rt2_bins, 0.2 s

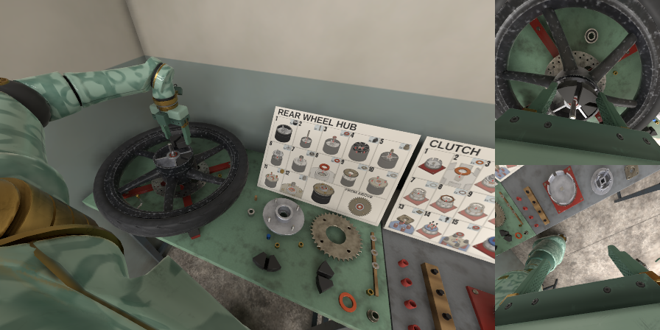R 314 -476 381, 1 0 -100, 0 -100 0, 110. L 431 553 175, 0 0 -100, 22 -98 0, 74. Base. Head 35 45. Camera 135 47 571, 58 41 -71, 57 -82 0

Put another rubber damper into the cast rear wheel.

0 128 128 128 128 128 128 0 127 128 128 128 128 128 96 128 128 128 128 128
